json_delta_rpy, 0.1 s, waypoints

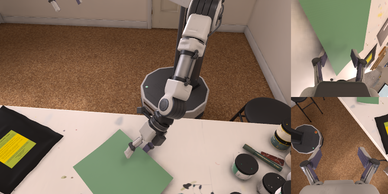R 652 -92 1061, -7 54 -84, 98 18 3, 96. L 766 498 775, 59 -12 -80, 79 -16 60, 65. Camera 962 789 1428, -44 -53 -73, -77 64 -1

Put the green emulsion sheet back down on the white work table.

{"right": {"position": {"x": -0.5, "y": 0.9, "z": -0.2}, "rotation": {"roll": 0.3, "pitch": 0.0, "yaw": 0.0}}, "left": {"position": {"x": -19.4, "y": -4.1, "z": -1.3}, "rotation": {"roll": 0.7, "pitch": 3.8, "yaw": -0.3}, "grip": 1.00}}
